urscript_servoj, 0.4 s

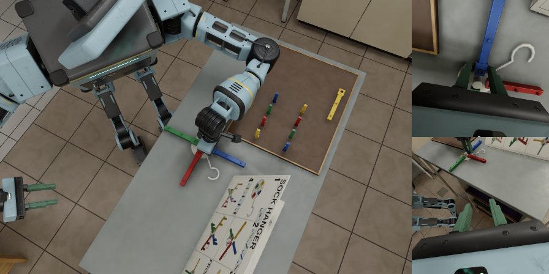R joints 61 64 -5 107 -60 88 -49, 458 -314 171, 11 81 -58, 99 -13 0, 37. L joints 108 44 -78 111 -99 95 102, 486 193 20, 2 -1 -100, 59 -81 2, 35. Torso joints 344. Base. Camera 846 37 1058, -36 14 -92, 43 90 -4
servoj([1.0632, 1.1187, -0.0922, 1.8703, -1.0550, 1.5326, -0.8589]) # right
rq_move(169) # right
servoj([1.8824, 0.7677, -1.3590, 1.9444, -1.7319, 1.6581, 1.7819]) # left
rq_move(173) # left
set_torso([0.344])
set_base([0.000, 0.000, 0.0000])

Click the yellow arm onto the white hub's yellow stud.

servoj([1.9351, 0.7755, -1.3536, 1.9523, -1.6898, 1.6848, 1.7942]) # left
set_base([0.000, 0.000, -0.0002])
